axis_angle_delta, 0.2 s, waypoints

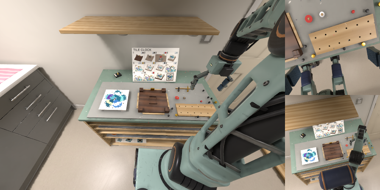R 390 -187 1107, 0 0 -100, 0 -100 0, 138. Base. Camera -3 139 1490, 65 4 -76, 6 -100 0

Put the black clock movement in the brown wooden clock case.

position: 0.0 0.0 0.0
base: 0.0 3.3 0.3
